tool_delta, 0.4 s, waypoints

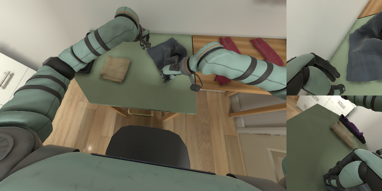R 91 410 223, -3 100 1, -92 -3 40, 0, tips 11 35 105, 19 37 104, 3 41 106. L -7 379 406, 3 100 7, -40 8 -91, 15, tips 13 -27 104, 17 -54 105, 3 -56 105. Base. Camera 1202, -4 94 33, 100 4 0

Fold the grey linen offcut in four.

R500500500t503513495i498494497m501495497 L514479522497500494507t500505501i501497501m500500500 B500500500
